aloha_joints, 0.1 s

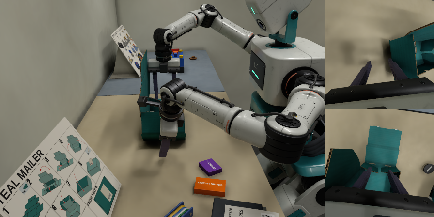R joints 124 23 -118 86 -58 79 -37, 492 -115 884, 1 0 -100, -100 0 -1, 62. L joints 92 61 -85 105 103 -72 46, 489 205 843, 18 -41 -89, 1 -91 42, 65. Torso joints 205. Base. Camera 424 1029 1358, 7 -91 -42, -100 -5 -5
[1.614, 1.070, -1.486, 1.839, 1.801, -1.255, 0.800, 0.51, 2.159, 0.393, -2.067, 1.507, -1.011, 1.387, -0.646, 0.49, 0.205, 0.000, 0.000, 0.000]

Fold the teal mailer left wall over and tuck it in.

[1.614, 1.066, -1.486, 1.836, 1.800, -1.253, 0.806, 0.51, 2.145, 0.393, -2.077, 1.515, -1.021, 1.372, -0.646, 0.49, 0.205, 0.000, 0.000, 0.000]
